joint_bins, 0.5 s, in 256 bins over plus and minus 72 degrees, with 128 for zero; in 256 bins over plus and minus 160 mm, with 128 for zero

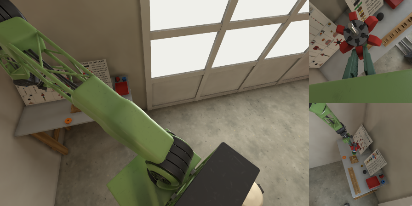R joints -16 57 88 -51 39 -62, 992 142 308, 25 -44 -86, -87 -49 0, 15. Torso joints 873. Base. Camera -7 143 1066, 43 -42 -80, -70 -71 0

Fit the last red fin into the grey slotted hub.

128 128 129 126 126 128 19 128 128 128 128
